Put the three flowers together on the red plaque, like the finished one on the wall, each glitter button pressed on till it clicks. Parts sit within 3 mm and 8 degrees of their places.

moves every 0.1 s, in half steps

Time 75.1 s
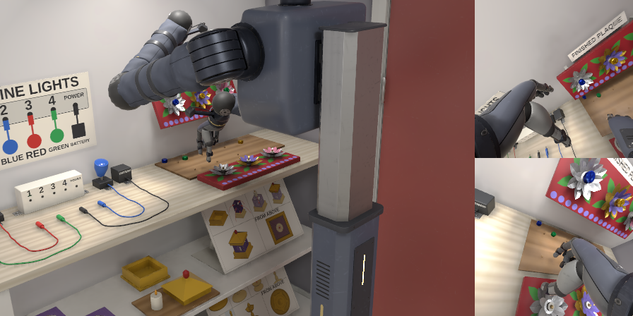C520 R467653672489599496463499593041t515508624i515585626m506544574r490540566l478539559e561614664 L441593670500600500569500428096t515512623i521394624m504394625r487393622l472396602e428579585

R454502533495532520500
R454502533496532521500
R455504531496530521500
R456504530496530521500
R456502530498532522500
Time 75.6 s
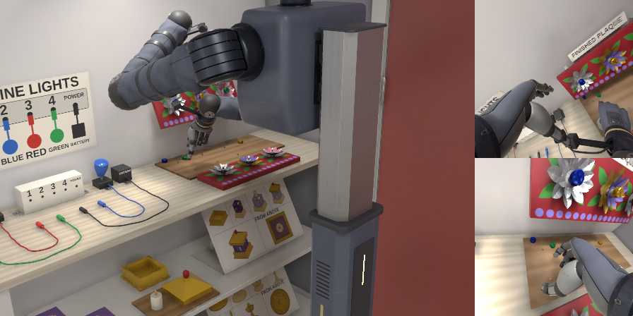C520 R454654681469595497492500600041t515508624i515585626m506544574r490540566l478539559e552616659 L441593670500600500569500427096t515512623i521394624m504394625r487393622l472396602e428579585

R457502528501532522500
R460502527502530520500e462498482
R465506523501522517500e468496487
R470508522502516513500e471496490
R471516524e469492493
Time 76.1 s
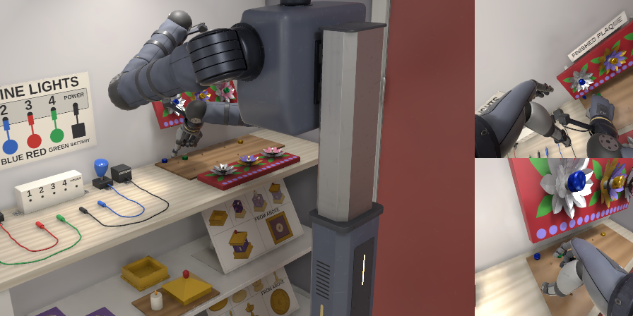C520 R443655688454589507516500599041t515508624i515585626m506544574r490540566l478539559e542616654 L441593670500600500569500427096t515512623i521394624m504394625r487393622l472396602e428579585

R470522531e466486498
R473520528e469486500
R484516518
R492506509
hold
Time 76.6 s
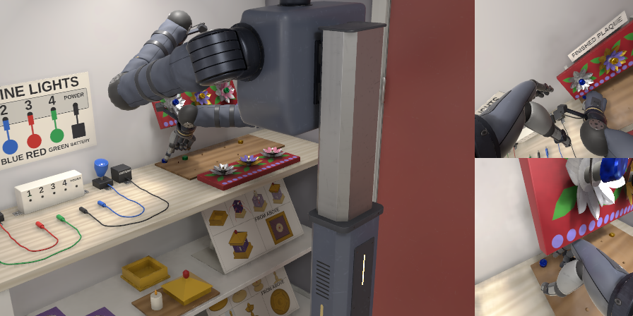C520 R437660694454588507516500599041t515508624i515585626m506544574r490540566l478539559e535613654 L441593670500600500569500428096t515512623i521394624m504394625r487393622l472396602e428579585

hold
hold
hold
hold
R495506504500502500500t500504500i500498500
R489512510t500511500i500490500
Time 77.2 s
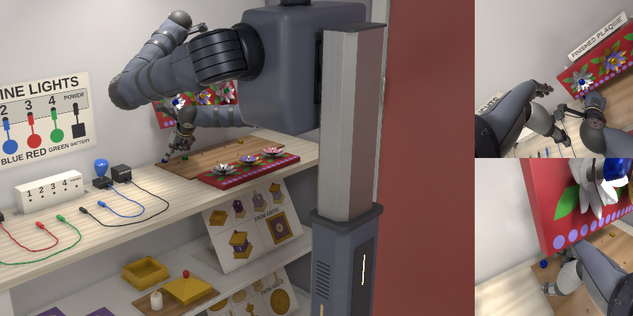C520 R436660695454588508517500598038t515510625i515584626m506544574r490540566l478539559e534613653 L441593670500600500569500427096t515512623i521394624m504394625r487393622l472396602e428579585

R486512512t500511500i500489500
R487512513t500510500i500489500
R490512513t500507500
R488512512t500502500i500495500
R488510512
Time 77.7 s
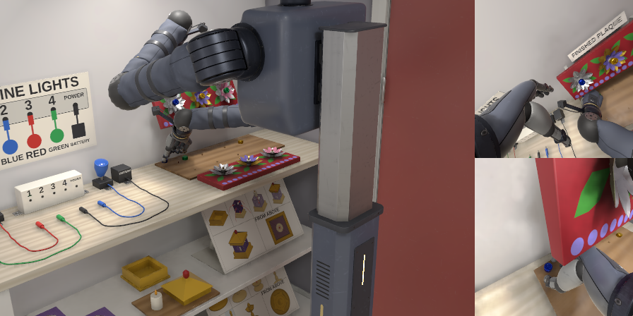C520 R433664699454588508517500598019t515522625i515570626m506544574r490540566l478539559e529610653 L441593670500600500569500427096t515512623i521394624m504394625r487393622l472396602e428579585

R491510511t500504499i500494499m500500499
R493512507t500502500i500499500m500500501
R495512504m500500501
hold
hold
hold
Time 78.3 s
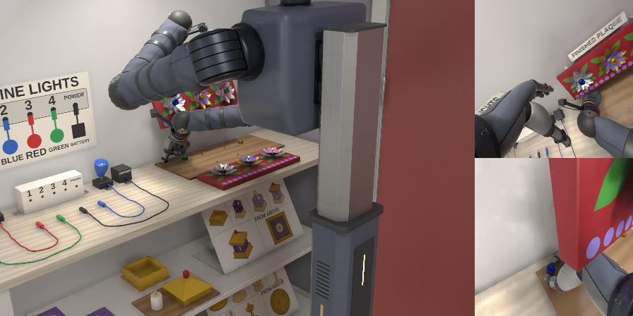C520 R431666700454588508517500598017t515524624i516569626m506543575r490540566l478539559e526609652 L441593670500600500569500427096t515512623i521394624m504394625r487393622l472396602e428579585

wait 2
Rt500505500i500493500
hold
Rt500506500i500493500
Rt499505500i500492499
Rt499502500i500492499
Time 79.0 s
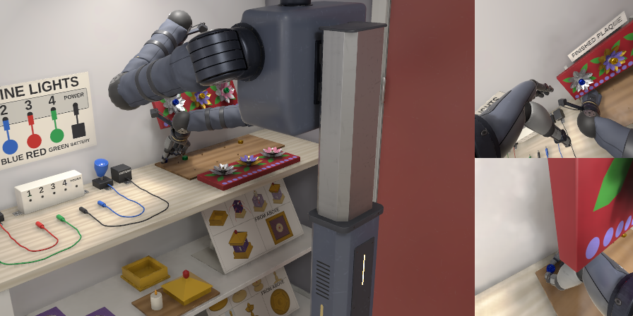C520 R431666700454588508517500598008t516529625i515562626m506543575r490540566l478539559e526609652 L441593670500600500569500427096t515512623i521394624m504394625r487393622l472396602e428579585

Rt500504499i501494498m500500499
Rt500508497i501491497m500500497r500500498l501500498
Rt500510497i501491497r500500497
R502498497i502490497m500500497r500500497l501501497
R506490494t500509498i501491497m500500497r500500497
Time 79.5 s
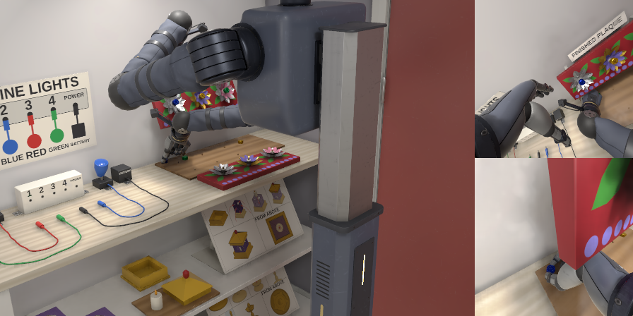C520 R432666699454588508517500598007t515529624i516560626m506544571r490540563l479540557e527609652 L441593670500600500569500427096t515512623i521394624m504394625r487393622l472396602e428579585

R514480485t500506499i501494499m500500497r500500497l500500498
R524472472m500500497l500500498
R535466463m500500497r500501498e547522508
R540460457t501507498i501493498l500501499e551522508
R545460453t501508498i501492497e552524503
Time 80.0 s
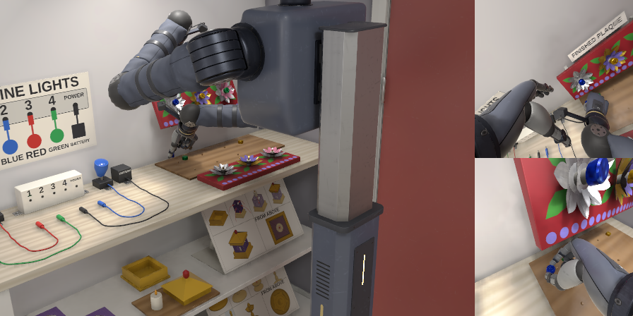C520 R440657691454588508517500598008t515529625i516560626m506544567r490541560l479540554e537614653 L441593670500600500569500427096t515512623i521394624m504394625r487393622l472396602e428579585

R550464453500500500500t501509498m500500499r499501499l500501499e552524499
R558474451t501510497i501491497m500500498r499501498e558522498
R571486449t501511497m500500497l500501498e567524494
R581494448i502490497r500501498e575524492
R584498446t501510498m500501498r500501498l500500498e579520490
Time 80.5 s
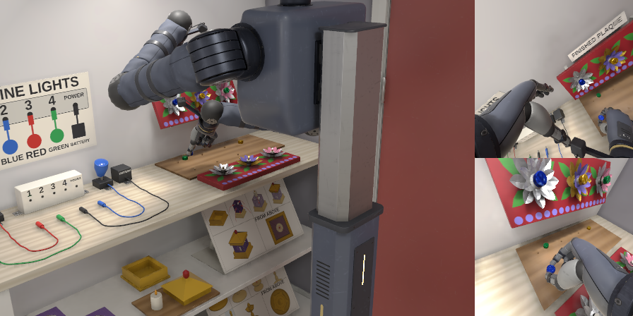C520 R459652677454588508518500598007t515530624i516560626m507544564r490542557l478542552e555621652 L441593670500600500569500427096t515512623i521394624m504394625r487393622l472396602e428579585

R584500446e578516487
R585500449e577512486
R579500452e571508487
R569500456e564504487
R556504466e551502489
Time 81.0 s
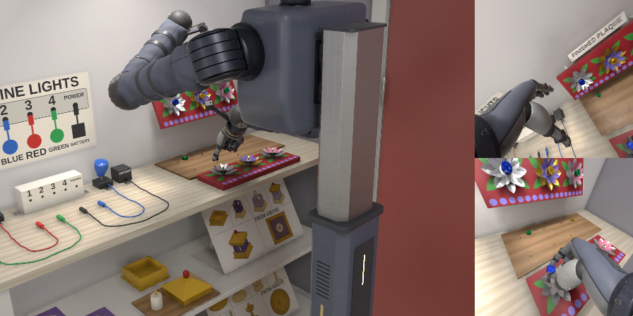C520 R480652664454588508517500598008t515530625i516560626m507545563r490542556l478541551e575624649 L441593670500600500569500427096t515512623i521394624m504394625r487393622l472396602e428579585

R541512476e538502491
R524518484t502509498i501491498r500501500e524502491
R510520492t501506498i500494498m500499501r500500501l501500501e513500494
R503518499m500499502r500500502l501499502
Rm500499503r500499503
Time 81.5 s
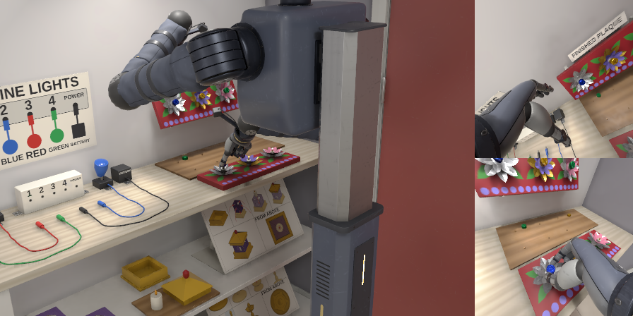C520 R484656661454588508517500598008t516529624i515560626m507544565r490542558l478541553e581624647 L441593670500600500569500427096t515512623i521394624m504394625r487393622l472396602e428579585

Ri501494499m500500503l501499502
hold
hold
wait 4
R500502500
R500506500
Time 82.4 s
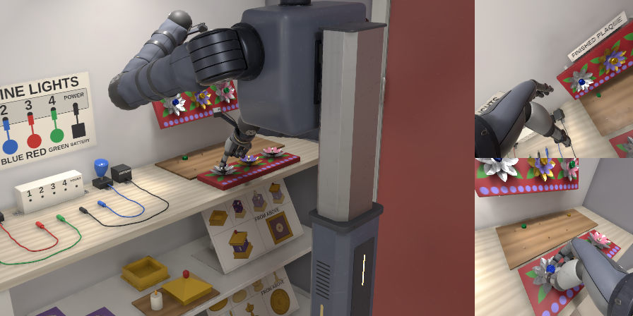C520 R484656661454588508517500598008t516530624i516561627m507544567r490542560l479540554e581624647 L441593670500600500569500427096t515512623i521394624m504394625r487393622l472396602e428579585

R500508500
R500506500
R500504500
R500504500
hold
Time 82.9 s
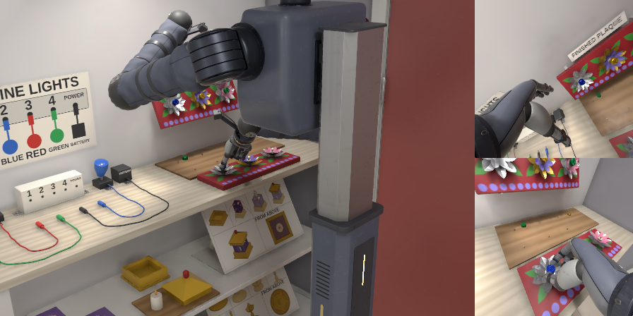C520 R484658662454588508517500598008t516530624i516561627m507544567r490542560l479540554e581624647 L441593670500600500569500427096t515512623i521394624m504394625r487393622l472396602e428579585

hold
hold
hold
R500500500t500508498i501490496
R500504500t501509498i502489496m500500498r500500499l500501499
R501506498t501510498m500500497r500501498l500501498
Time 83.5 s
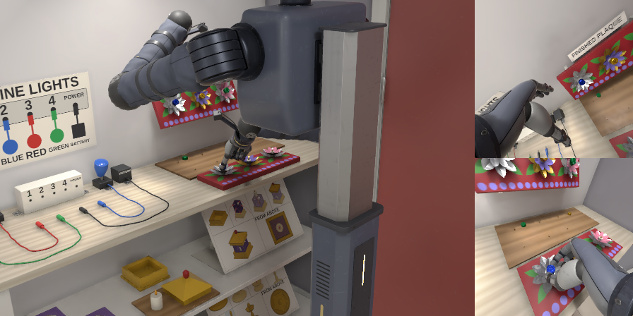C520 R484658662454588508517500598008t516529624i516560626m507544566r490542559l479541553e581624647 L441593670500600500569500427096t515512623i521394624m504394625r487393622l472396602e428579585

R501508498r500501497
R500508500t501511497i501489497m500501498l500501498
R500510500t500513497i501487496
Rt501515496i502485495m500500499
Rt501516495i503483494m500500499r500501499
R501504498t501518494i503481493
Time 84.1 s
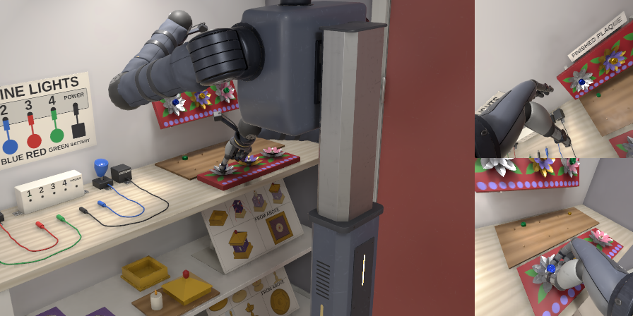C520 R484659662453588508517500598007t516530624i516560626m507545563r490543556l478542551e582624646 L441593670500600500569500427096t515512623i521394624m504394625r487393622l472396602e428579585

R500500500t501520494i504480492
Ri504479492
Rt501519494
R498500499
hold
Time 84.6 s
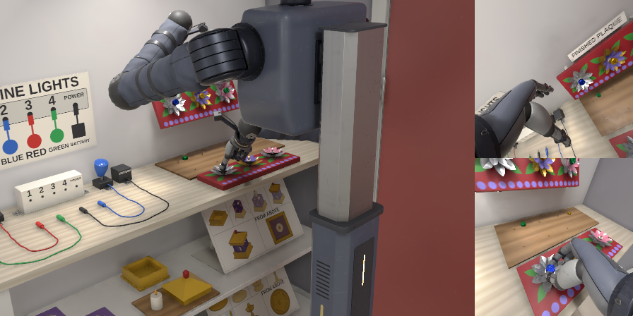C520 R484659662454588508518500598007t516531624i518560626m507545563r490543556l478542551e581624646 L441593670500600500569500427096t515512623i521394624m504394625r487393622l472396602e428579585

Rt501516495i501483493
Rt500513496i500486495
R500498500t500510497i500489496
R500496500t501505499i501493498
R500494500t502504499i501494498m500499502r500499502l501499502
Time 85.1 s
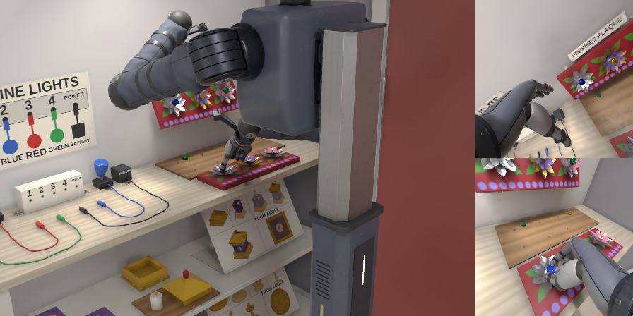C520 R484658662454588508517500598008t515530624i516560626m507545563r490543556l478542551e581624646 L441593670500600500569500427096t515512623i521394624m504394625r487393622l472396602e428579585

Rm500499503r500498503
R501494498m500499504l501499503
Rt501505499i500494499r500499502
Rt501504499i501495499m500500503r500500502l500499502
Rr500500502
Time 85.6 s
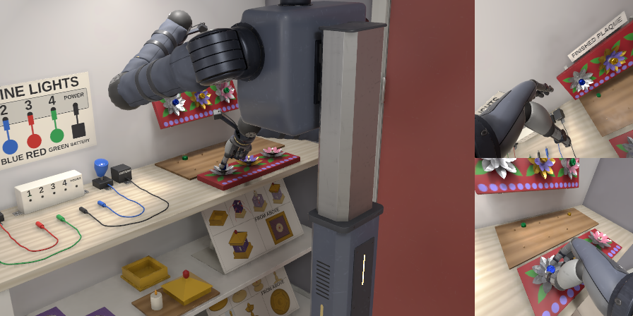C520 R484657662454588508517500598007t516530624i516561626m507544568r490541560l479540555e581624646 L441593670500600500569500427096t515512623i521394624m504394625r487393622l472396602e428579585

Rm500500502l500500502
Rt500502500r500499501
Ri500495499m499500501r500499501
Ri500496499m500500501r500500501
R498498499t500501500i500499500m501500500r500501500
R500494500t500499500i500501500m500500499r500501499
R500484500t500498500i500502500m500500499
R502474504t500496500i500504500
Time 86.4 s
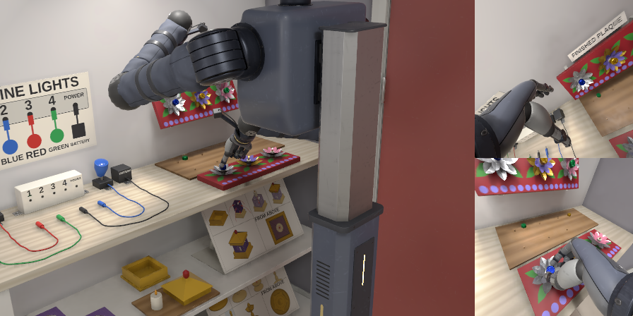C520 R484656662454588508517500598008t516530625i516561626m507544569r490542561l479540556e581624647 L441593670500600500569500427096t515512623i521394624m504394625r487393622l472396602e428579585

R506472520501498498500t500493500i500509500m500500502r500499502l500499501e503488523
R513476541499494497500t499496500r500500502
R519488565499490495500i499504499r500500502l500499502
R526498584498488492500m499500502r500500502
R531502596498486492500m499500502l500500502e544452555
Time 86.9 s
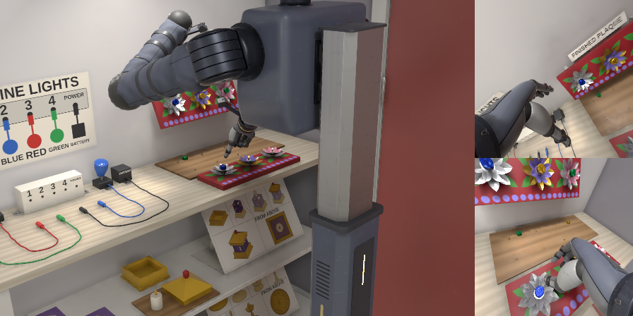C520 R488651675457590505511500599017t515524625i515569625m507544571r490541564l478539558e586618656 L441593670500600500569500427096t515512623i521394624m504394625r487393622l472396602e428579585

R532502601500484493500m500500502r500500502e544446555
R534502602501484491500m500500502r500499501e540446550
R532502601501484491500r500499501l501500500e532448543
R532502601501484491500e526450537
R532502601501486491500e521452534
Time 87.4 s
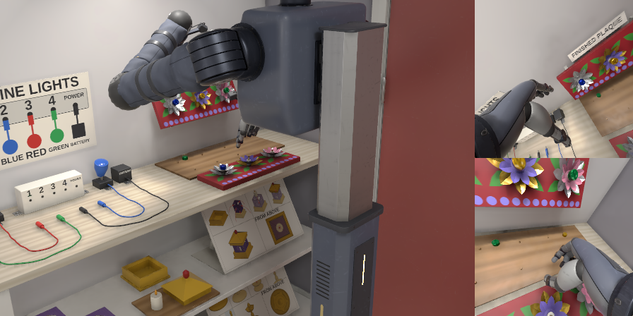C520 R497652702464593499496500600017t515524625i515570625m506544574r490540566l479539559e596604668 L441593670500600500569500427096t515512623i521394624m504394625r487393622l472396602e428579585

R532504601501486491500
R534504602501484491500
R534502602501484491500
R528502599501486494500
R508502594503488495500
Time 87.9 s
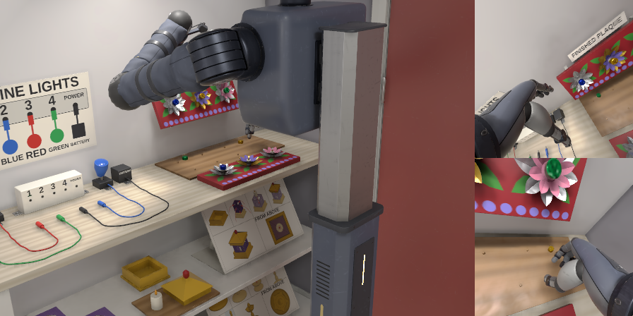C520 R506654730472596494482501598017t515524625i515570625m506544574r490540566l479539559e597594676 L441593670500600500569500427096t515512623i521394624m504394625r487393622l472396602e428579585

R487504583503492495500
R471512562
R467522543
R475526522500500500500
R487522511
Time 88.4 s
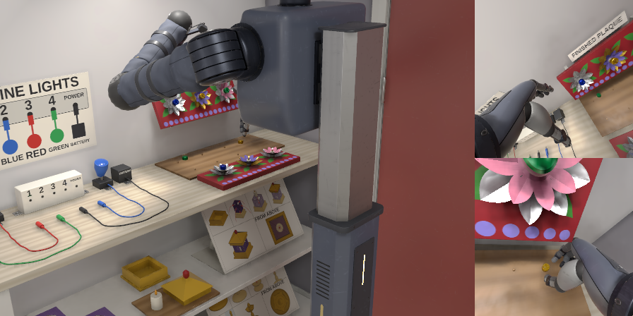C520 R500658746475597494478500597017t515524625i515570625m506544574r490540566l479539559e584596679 L441593670500600500569500428096t515512623i521394624m504394625r487393622l472396602e428579585

R496512502
hold
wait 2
R500500500
hold
hold
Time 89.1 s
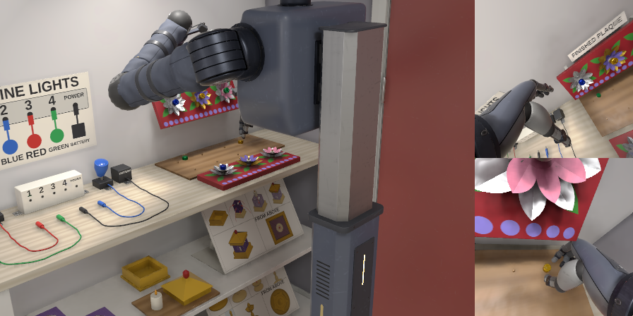C520 R500659746475597494478500598017t515524625i515570625m506544574r490540566l479539559e582596679 L441593670500600500569500427096t515512623i521394624m504394625r487393622l472396602e428579585

hold
R496510502
R493520507
R492524509
R492522509
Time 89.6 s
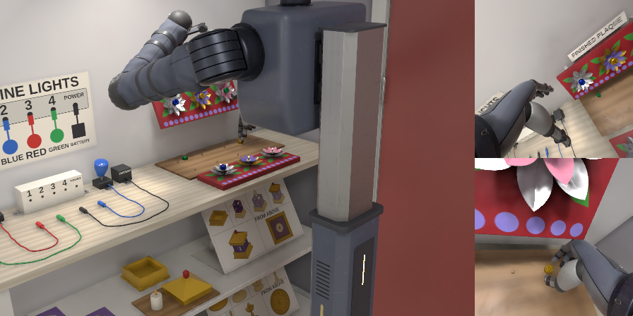C520 R499663748475597494478500598017t515524625i515570625m506544574r490540566l479539559e579598679 L441593670500600500569500427096t515512623i521394624m504394625r487393622l472396602e428579585

R495520504
R497514501
R500508500
hold
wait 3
Rt499506500i500495500
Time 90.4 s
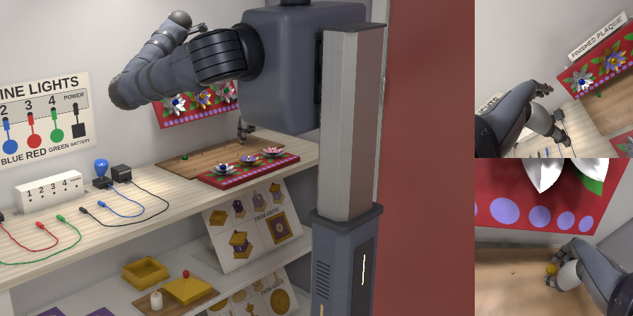C520 R498666748475597494478500598017t515524625i515570625m506544574r490540566l479539559e577599678 L441593670500600500569500427096t515512623i521394624m504394625r487393622l472396602e428579585

hold
Rt500506500i501495500
Rt500505500i500495500
Rt500505500i500495500
Rt500501500i500499500
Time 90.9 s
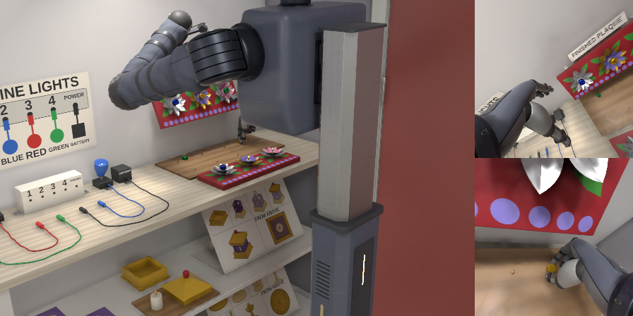C520 R498666748475597494478500598008t515530625i515564626m506544574r490540566l479539559e577599678 L441593670500600500569500427096t515512623i521394624m504394625r487393622l472396602e428579585

Rt501506498i501495498m500500499r500500499
Rt501510497i502491497m500500497r500500497l500500498
R501496498e504492505
R502484497i501492498m500500497r500500497l501500497
R507468493m500500497r500500497
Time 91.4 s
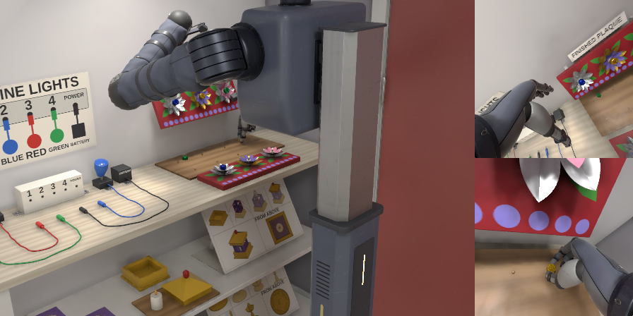C520 R498664748475597494478500598007t515532625i516563625m506544571r491540562l479539557e578597679 L441593670500600500569500427096t515512623i521394624m504394625r487393622l472396602e428579585

R516454486m500500497l501501498
R519448472m500500497r500500497l500500498
R525448455
R526460434m500500497r499500497l500500498
R524480414
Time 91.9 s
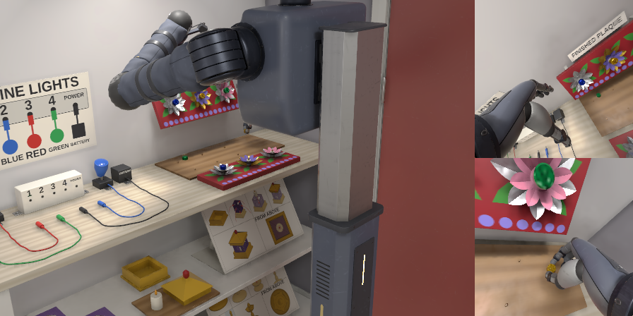C520 R505652735475597495478500598007t515532625i516563625m506544566r490540558l479540553e592593678 L441593670500600500569500427096t515512623i521394624m504394625r487393622l472396602e428579585

R516494400m500500497r500501498l500501498
R505498395
R499500394e528502484
R496502395m500501499r499501499l500501499e520506486
R496502395e515512483
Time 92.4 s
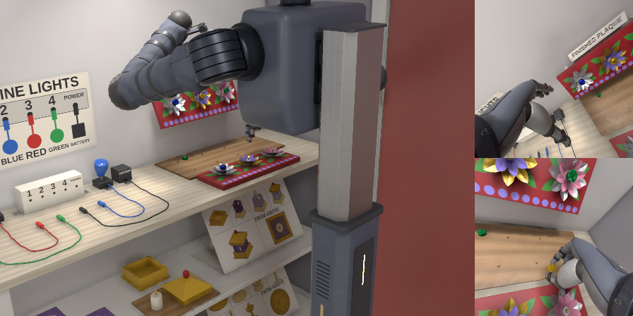C520 R506651707475597495478500598007t515532624i516563625m506545563r490541557l478541552e603593673 L441593670500600500569500428096t515512623i521394624m504394625r487393622l472396602e428579585

R496500395e509518482
R497500402r500502499l500501499
R498500412
R496504430
R496512449
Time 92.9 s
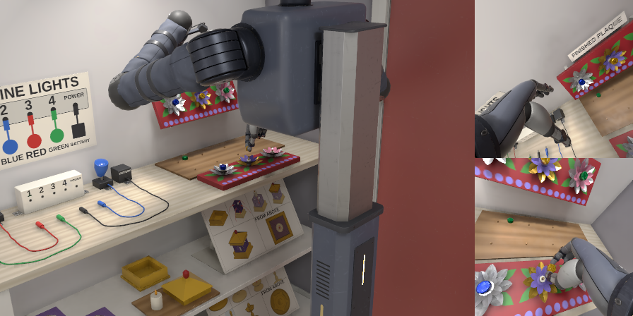C520 R505652684474597494478500598007t515532624i516563625m507545563r490543556l478542551e604599668 L441593670500600500569500427096t515512623i521394624m504394625r487393622l472396602e428579585

R498518468
R500520484
R500516496
hold
R500502500
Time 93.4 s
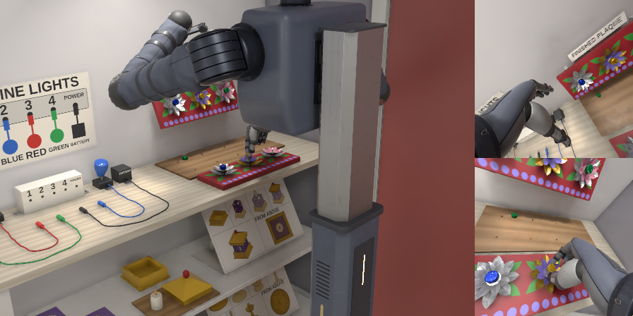C520 R505656681475597494478500598007t515532624i516563625m507545563r490543556l478542550e604602666 L441593670500600500569500427096t515512623i521394624m504394625r487393622l472396602e428579585

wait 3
R499502497
R499506497
R499508497
R498508499
R500506500
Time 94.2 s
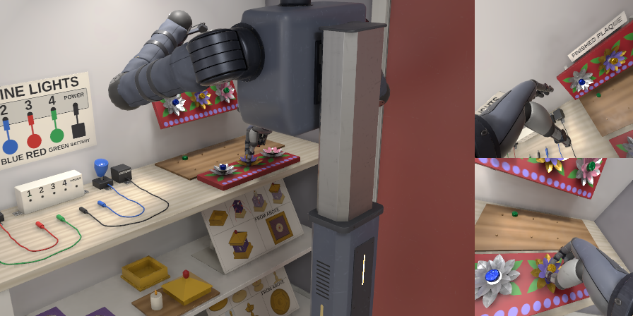C520 R505657681475597494478500598007t515532624i516563625m507545563r490543556l478542550e603603665 L441593670500600500569500427096t515512623i521394624m504394625r487393622l472396602e428579585

R500506500
hold
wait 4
R500502500t501514496i502487496r500500501l501499501
R500506500t501519494i502482494
R501508498
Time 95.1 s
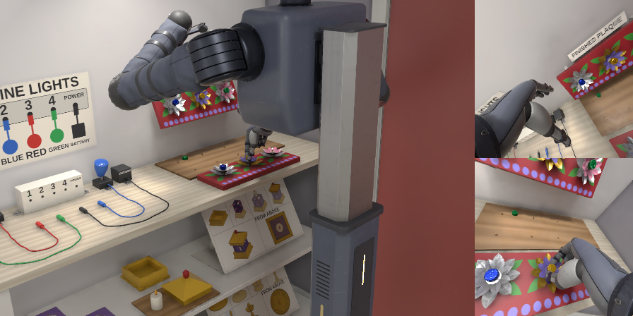C520 R505658681475597494478500598006t515532624i515562625m507545563r490543556l478541551e603603665 L441593670500600500569500427096t515512623i521394624m504394625r487393622l472396602e428579585

R501508498t502519493i503481493r500500499
R501510498l500501500
R503510499
hold
R500508500
R500504500
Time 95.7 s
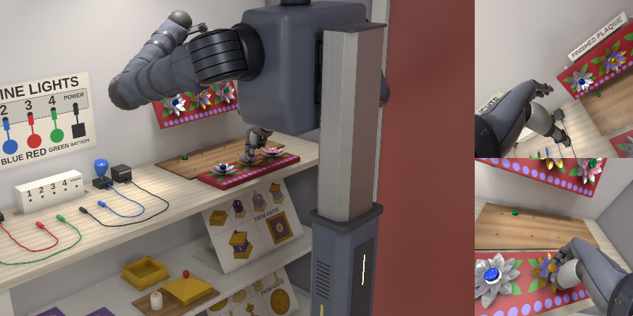C520 R505659681474596494478500598006t515533624i515562625m507545563r490543556l478542551e603603665 L441593670500600500569500427096t515512623i521394624m504394625r487393622l472396602e428579585

R500502500
R500502500
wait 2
R503500499t500514496i502486496
R503498499t500510497i502489497
R500498500t500508498i502491498
R500496500t500506499i501493498
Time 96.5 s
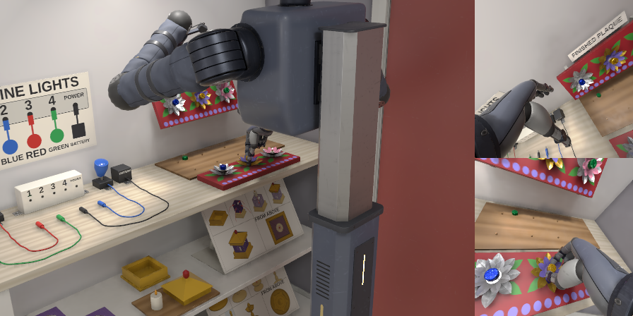C520 R505659681475597494478500598006t515532624i516563625m507545563r490543556l478542551e603603665 L441593670500600500569500428096t515512623i521394624m504394625r487393622l472396602e428579585

R500494500t500505499i501494498m500500501r500500501l501499501
Rt499505499i500495499m500499502r500499502l501499502
Rt499504499i500495499m500499503r500499503
Rt500504499i500496499m500499504r500499503l500499502
Rr500499503l500499502
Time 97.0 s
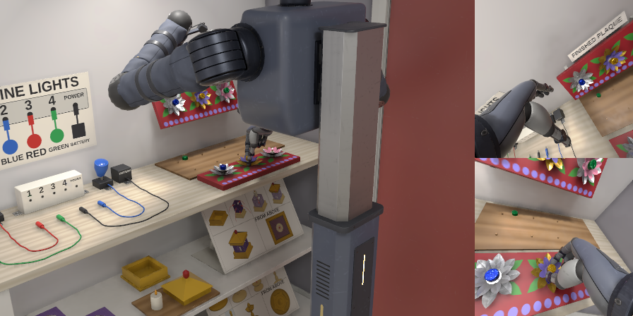C520 R505658681475597494478500598007t514531625i515563626m507544566r490542559l479541553e603603665 L441593670500600500569500427096t515512623i521394624m504394625r487393622l472396602e428579585

Rt501503499m500500503l500499502
Rt500503499r500500502
Ri501496499m500500502l501500501
R501496498t500503499i501497499
Rt500501500i500499500m500500499l500500499
R501494498t500499500i499501500m500500499r500500499l499500499
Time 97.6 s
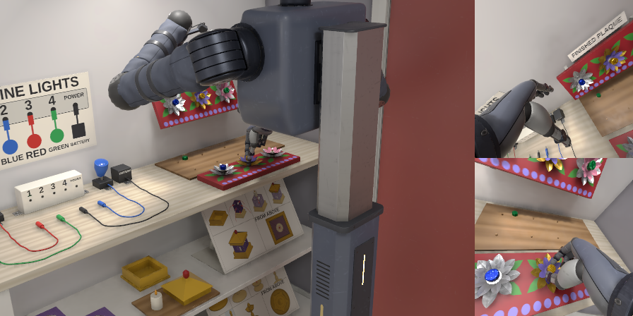C520 R505658681475597494478500598007t515531624i516564626m507543569r490541562l479540556e603603665 L441593670500600500569500427096t515512623i521394624m504394625r487393622l472396602e428579585

R500482500t500497500i499502500
R496472502t500496500i500503500e495490511
R480470506t500493500i500505500m500500502r500499501l501500501e480498514
R458476512499500502500t500495500r500499503l501499502e462510512
R431490521500500504500m500499503r500499503l501499504
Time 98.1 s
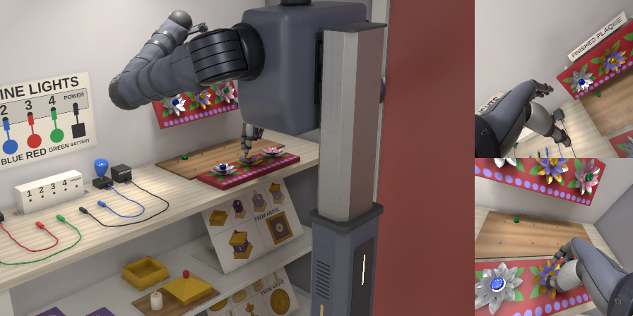C520 R500651682474596494478500598016t515524625i515568626m507543570r490540562l478539556e599603667 L441593670500600500569500427096t515512623i521394624m504394625r487393622l472396602e428579585

R411504527500500504500m500500502l501499502
R400508530500500504500m499500502r500500502l500500502
R397506531499500506500m499500502
R400506530499500506500m500500502r500500502e409514503
R402508529500500507500t501501500l500500501e412506502
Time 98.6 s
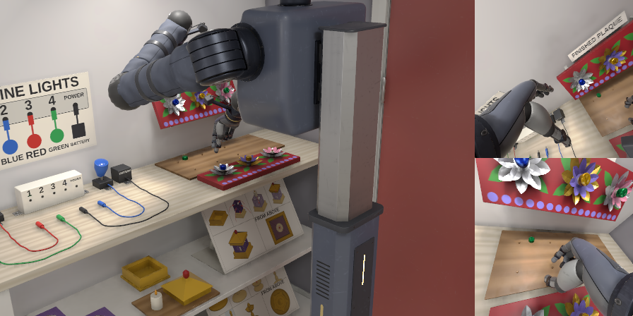C520 R474653690470595492478501597017t515524625i515570626m506543573r490540565l479539559e575610668 L441593670500600500569500428096t515512623i521394624m504394625r487393622l472396602e428579585

R417510529m500501501
R432512527500500504500
R449518530
R462524531
R474522527
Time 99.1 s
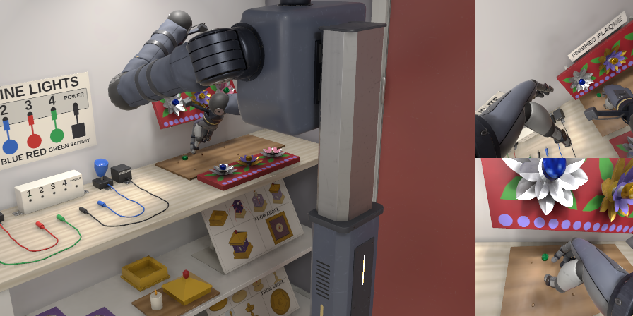C520 R456657698467594492478500597017t515525625i515570626m506544574r490540566l478539560e558611667 L441593670500600500569500428096t515512623i521394624m504394625r487393622l472396602e428579585

R484516518
R492508509
hold
hold
hold
hold
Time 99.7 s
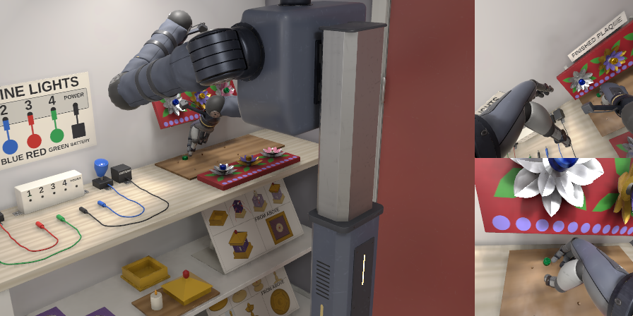C520 R454659701467594492478500597017t515525625i515570626m506544574r490540566l478539560e556610667 L441593670500600500569500427096t515512623i521394624m504394625r487393622l472396602e428579585

R496508507
R490514513
R483516516
R481516519500502500500
R481516519
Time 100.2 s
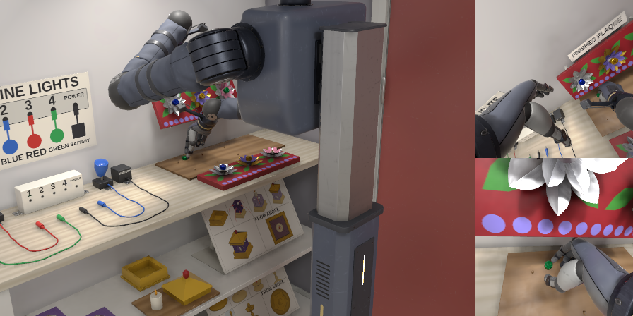C520 R451663704467594492478500598017t515525625i515570626m506544574r490540566l478539560e551610666 L441593670500600500569500427096t515512623i521394624m504394625r487393622l472396602e428579585

R486516515
R492514509
R497510505
hold
R500502500
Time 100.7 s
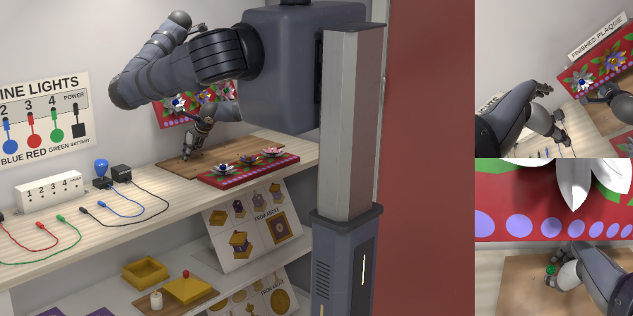C520 R448666707466594492479500598017t515525625i515570626m506544574r490540566l478539560e548610665 L441593670500600500569500427096t515512623i521394624m504394625r487393622l472396602e428579585

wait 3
Rt499500500
Rt499504500i500495500
Rt500505500i500494500
Rt500506500i500494500
R500502500t499506500i500494500
Rt499505500i500494500
